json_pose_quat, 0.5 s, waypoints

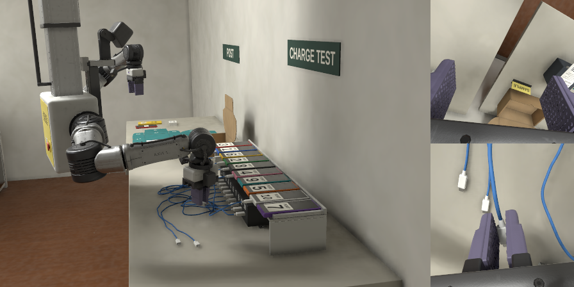R 253 -699 126, -3 9 -100, 95 32 0, 12. L 330 207 347, 0 0 -100, 0 100 0, 94. Base. Camera -262 -1971 613, 40 89 -23, 91 -42 -3
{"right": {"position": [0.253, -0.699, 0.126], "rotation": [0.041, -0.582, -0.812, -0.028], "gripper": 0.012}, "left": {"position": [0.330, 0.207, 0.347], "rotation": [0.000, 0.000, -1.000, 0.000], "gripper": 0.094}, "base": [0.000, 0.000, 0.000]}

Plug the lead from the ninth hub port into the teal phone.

{"right": {"position": [0.302, -0.638, 0.137], "rotation": [0.049, -0.319, -0.946, -0.015], "gripper": 0.000}}
